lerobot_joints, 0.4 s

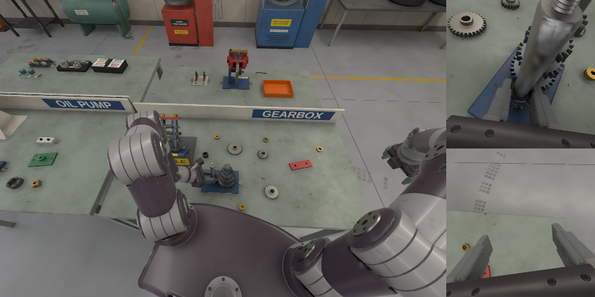R joints 30 18 36 76 -27 29 -128, 482 -487 1111, 23 -39 -89, -87 -49 -1, 94. L joints 37 31 73 86 99 50 -13, 332 183 884, 45 -60 -66, -79 -61 1, 30. Torso joints 818. Base. Camera 9 22 1681, 52 17 -83, 31 -95 0
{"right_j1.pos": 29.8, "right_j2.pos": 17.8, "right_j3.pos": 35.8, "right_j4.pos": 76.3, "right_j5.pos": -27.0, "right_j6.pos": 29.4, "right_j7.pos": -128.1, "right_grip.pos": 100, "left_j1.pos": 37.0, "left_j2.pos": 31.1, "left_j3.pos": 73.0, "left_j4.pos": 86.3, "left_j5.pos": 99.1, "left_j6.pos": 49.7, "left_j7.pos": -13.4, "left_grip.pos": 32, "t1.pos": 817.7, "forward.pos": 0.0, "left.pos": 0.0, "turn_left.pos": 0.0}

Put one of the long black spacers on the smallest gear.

{"right_j1.pos": 29.8, "right_j2.pos": 17.8, "right_j3.pos": 35.8, "right_j4.pos": 76.3, "right_j5.pos": -27.0, "right_j6.pos": 29.4, "right_j7.pos": -128.2, "right_grip.pos": 100, "left_j1.pos": 36.9, "left_j2.pos": 30.9, "left_j3.pos": 73.1, "left_j4.pos": 86.4, "left_j5.pos": 99.2, "left_j6.pos": 49.7, "left_j7.pos": -13.4, "left_grip.pos": 47, "t1.pos": 817.6, "forward.pos": 0.0, "left.pos": 0.1, "turn_left.pos": 0.0}
